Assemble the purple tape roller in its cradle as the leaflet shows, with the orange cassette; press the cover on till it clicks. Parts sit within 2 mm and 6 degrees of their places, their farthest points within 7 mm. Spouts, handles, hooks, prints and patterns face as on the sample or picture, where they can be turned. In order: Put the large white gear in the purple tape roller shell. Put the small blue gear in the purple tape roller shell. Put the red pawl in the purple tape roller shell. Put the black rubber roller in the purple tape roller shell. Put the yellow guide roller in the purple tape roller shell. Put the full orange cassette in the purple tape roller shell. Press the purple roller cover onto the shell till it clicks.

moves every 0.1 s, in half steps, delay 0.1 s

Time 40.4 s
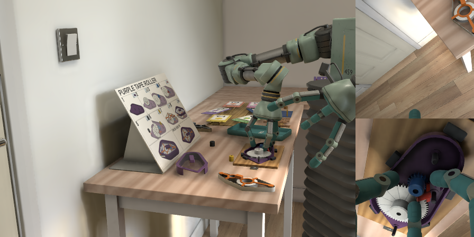C513 R566601579483598491589512456040t500471646i524514647m476514647e551546650 L563559466430564531547508588142t500582647i571459647m429459647e662559435

Ri497499500m503498500
Ri497499500m504498499
Ri496498500
Ri495498499m504498499
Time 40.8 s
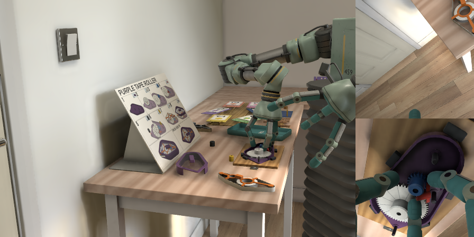C513 R566601579483598491589512456036t500471646i522512648m479512647e551546650 L563559466430564531547508588142t500582647i571459647m429459647e662559435

Ri494498499m504498500
Ri494497497m503499500
Ri494498498m504499500
Ri494498498m506499499
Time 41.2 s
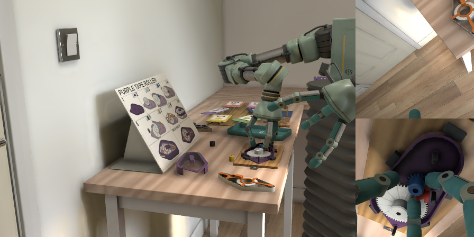C513 R566601579483598491589512456034t500471646i519511647m479511648e551546649 L563559466430564531547508588142t500582647i571459647m429459647e662559435

Ri494499498m507500498
hold
hold
R502498502
